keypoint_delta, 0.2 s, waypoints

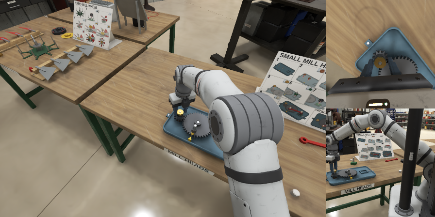R 84 598 504, -1 100 0, 93 0 37, 42. Base. Head 65 49. Camera 669, 0 75 66, 100 0 0

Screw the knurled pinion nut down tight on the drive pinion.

R499502499515501480489500520 B500500500
